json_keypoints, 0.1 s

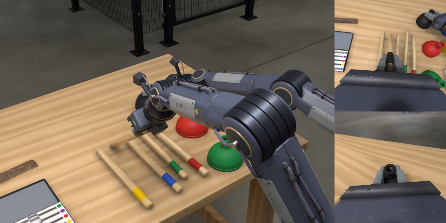R 891 -110 67, 89 29 -36, 31 -95 0, 31. L 624 166 179, 61 -11 -78, -18 -98 0, 22. Camera -97 790 869, 59 -59 -56, -72 -69 -3
{"right": {"points": [783.9, -144.5, 109.7, 882.8, -85.9, 66.7, 898.4, -134.5, 66.7]}, "left": {"points": [550.0, 179.5, 272.4, 619.8, 145.6, 178.5, 627.3, 186.5, 178.5]}}

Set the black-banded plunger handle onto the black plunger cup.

{"right": {"points": [784.0, -144.6, 110.0, 882.9, -86.6, 66.8, 898.2, -134.1, 66.9]}, "left": {"points": [556.7, 178.8, 281.9, 630.5, 144.7, 191.3, 637.8, 184.3, 191.3]}}
